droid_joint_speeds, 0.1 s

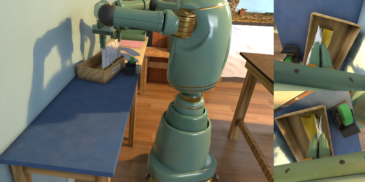R joints 104 30 -93 94 127 -108 8, 527 -130 204, 0 -1 -100, -100 0 0, 3. L joints 105 22 -93 87 128 -108 10, 536 82 209, 1 1 -100, 100 1 1, 3. Torso joints 265. Base. Camera -22 1223 555, 25 -86 -44, -95 -31 6

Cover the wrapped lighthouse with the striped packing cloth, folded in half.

[-0.37, -0.07, 0.00, -0.23, -0.43, 0.24, -0.25, 0.97, -0.36, -0.06, -0.01, -0.21, -0.43, 0.23, -0.24, 0.95, 0.000, 0.000, 0.000, 0.00]
